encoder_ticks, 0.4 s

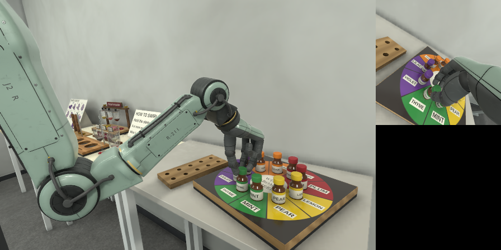R joints -8 4 118 8 -86 -12, 560 116 105, 0 0 -100, 93 37 0, 20, tips 20 33 149, 31 71 150, 8 74 150, -13 52 67. Torso joints 692. Base. Camera 307 -401 384, 19 95 -24, 97 -22 -8
1958,2096,3391,2143,1069,1916,20,20,33,149,31,71,150,8,74,150,-13,52,67,692,0,0,2048

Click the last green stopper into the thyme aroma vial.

1958,2102,3399,2143,1054,1918,44,20,23,149,30,87,150,9,87,150,-13,48,75,692,0,0,2048
